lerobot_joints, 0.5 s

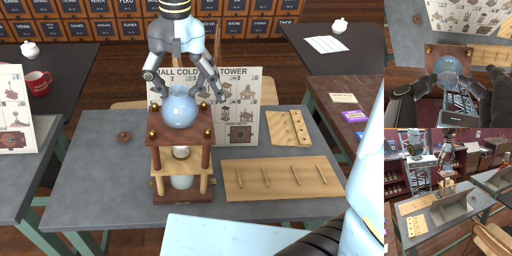R joints -35 5 -1 125 0 51 113, 448 258 399, 0 -1 -100, 19 -98 1, 44, tips 0 -35 176, 30 95 176, 0 32 178, -30 97 176. Torso joints 542. Camera -33 167 765, 70 9 -71, 13 -99 1
{"j1.pos": -34.7, "j2.pos": 4.7, "j3.pos": -0.9, "j4.pos": 124.8, "j5.pos": -0.2, "j6.pos": 50.7, "j7.pos": 112.7, "grip.pos": 29, "thumb_x.pos": 0.0, "thumb_y.pos": -35.0, "thumb_z.pos": 175.5, "index_x.pos": 30.3, "index_y.pos": 95.0, "index_z.pos": 176.2, "middle_x.pos": 0.0, "middle_y.pos": 32.3, "middle_z.pos": 177.5, "ring_x.pos": -30.3, "ring_y.pos": 97.1, "ring_z.pos": 175.8, "t1.pos": 541.6}

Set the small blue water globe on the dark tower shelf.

{"j1.pos": -34.7, "j2.pos": 4.9, "j3.pos": -0.9, "j4.pos": 124.9, "j5.pos": -0.2, "j6.pos": 50.5, "j7.pos": 112.7, "grip.pos": 33, "thumb_x.pos": 0.0, "thumb_y.pos": -39.9, "thumb_z.pos": 175.7, "index_x.pos": 30.3, "index_y.pos": 95.9, "index_z.pos": 175.7, "middle_x.pos": 0.0, "middle_y.pos": 36.9, "middle_z.pos": 177.4, "ring_x.pos": -30.3, "ring_y.pos": 97.4, "ring_z.pos": 175.7, "t1.pos": 541.6}
